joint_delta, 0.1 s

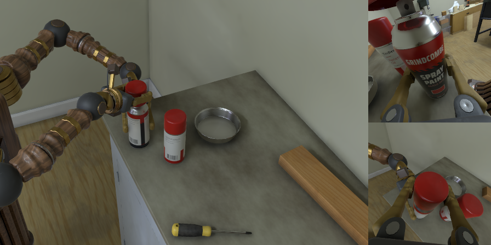R joints 111 -15 85 70 99 22 14, 427 350 204, 19 89 -42, 98 -21 0, 60. L joints 102 96 68 109 -12 -44 88, 431 343 78, 49 -84 -22, -86 -51 0, 64. Torso joints 349. Camera 864 -581 1071, -21 69 -69, 94 33 4

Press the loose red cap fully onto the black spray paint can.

R491497482506483481516496 L500500500500499500499488
